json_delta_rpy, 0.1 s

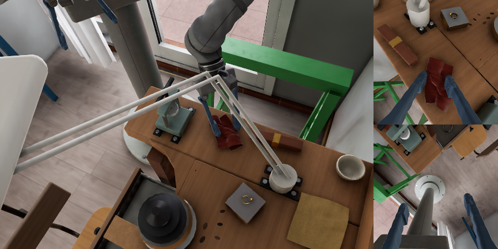R 327 -94 241, 0 0 -100, 20 -98 0, 124. L 613 153 24, 56 -3 -83, -6 -100 -1, 41. Camera 952 -9 731, -48 8 -87, 36 93 -11

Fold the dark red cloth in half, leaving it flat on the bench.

{"left": {"position": {"x": 1.5, "y": 5.2, "z": 0.8}, "rotation": {"roll": -1.2, "pitch": 1.0, "yaw": 0.0}, "grip": 0.21}}
